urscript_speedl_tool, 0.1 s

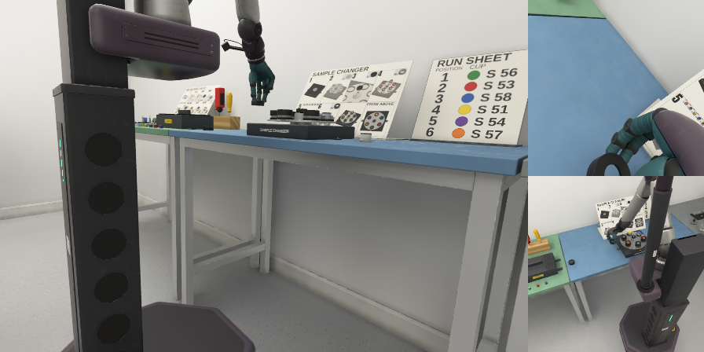R -26 -79 1116, 0 100 0, 38 0 92, 38, tips 15 19 124, 24 72 125, 6 73 125, -10 42 56, -22 42 51. Base. Camera 861, 1 17 98, 100 -3 0

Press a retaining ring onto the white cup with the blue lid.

speedl(in_tool([-0.275, -0.039, -0.020, 0.04, -0.03, 0.34]), a=5)
rq_move(193)
set_thumb([0.007, 0.017, -0.011])
set_index([0.000, 0.000, 0.000])
set_middle([0.000, -0.011, -0.001])
set_ring([0.002, 0.008, -0.009])
set_little([0.000, 0.000, 0.000])
set_base([0.000, 0.000, 0.00])
